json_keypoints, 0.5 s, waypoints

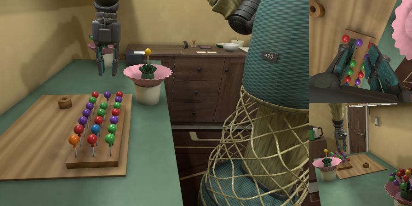R 726 -233 175, 6 -1 -100, -89 46 -6, 29. Camera 917 392 380, -46 -76 -46, -86 51 2
{"arm": {"points": [718.0, -231.6, 294.9, 747.6, -244.0, 176.7, 704.0, -221.7, 173.6]}}

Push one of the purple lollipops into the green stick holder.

{"arm": {"points": [727.0, -230.4, 215.1, 758.5, -241.9, 97.3, 715.1, -219.6, 93.7]}}
